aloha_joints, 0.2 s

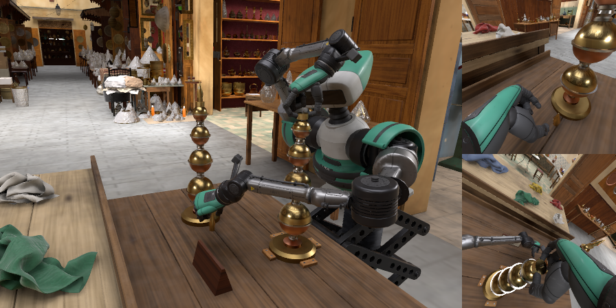R joints 165 0 -80 87 106 -110 103, 383 117 404, 0 0 -100, 96 -27 0, 13, tips 18 27 106, 17 67 108, 6 45 63, -10 42 56, -22 41 51. L joints 108 38 -92 97 95 -37 36, 586 -47 89, -29 -49 -82, -86 50 1, 21, tips 15 -21 125, 15 -72 125, 6 -43 74, -10 -40 66, -21 -39 60. Torso joints 69. Base. Camera 950 877 578, -41 -87 -29, -91 42 2
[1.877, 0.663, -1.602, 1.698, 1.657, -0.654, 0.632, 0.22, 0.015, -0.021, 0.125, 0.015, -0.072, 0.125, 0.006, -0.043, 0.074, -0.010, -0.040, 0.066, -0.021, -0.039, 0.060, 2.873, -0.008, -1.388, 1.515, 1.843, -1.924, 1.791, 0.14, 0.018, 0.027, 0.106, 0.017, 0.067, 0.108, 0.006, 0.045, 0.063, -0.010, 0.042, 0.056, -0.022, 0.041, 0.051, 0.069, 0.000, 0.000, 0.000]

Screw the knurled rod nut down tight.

[1.878, 0.663, -1.603, 1.699, 1.655, -0.653, 0.633, 0.22, 0.015, -0.021, 0.125, 0.015, -0.071, 0.125, 0.006, -0.043, 0.074, -0.010, -0.040, 0.066, -0.021, -0.039, 0.060, 2.867, 0.002, -1.382, 1.529, 1.838, -1.913, 1.774, 0.00, 0.018, 0.031, 0.105, 0.018, 0.062, 0.106, 0.006, 0.045, 0.063, -0.011, 0.042, 0.057, -0.021, 0.041, 0.051, 0.069, 0.000, 0.000, 0.000]
